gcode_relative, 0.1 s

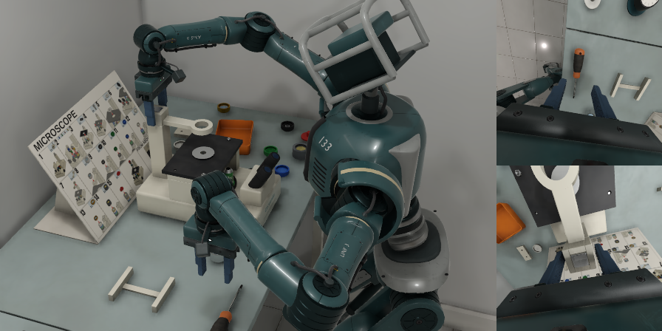R 551 -168 252, -1 1 -100, 25 97 0, 57. L 333 318 176, 1 0 -100, 95 -30 1, 48. Base. Camera 142 1357 1161, 9 -82 -56, -99 -11 -1

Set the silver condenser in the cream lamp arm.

T1 G91 G1 X0.0 Y-0.1 Z6.5
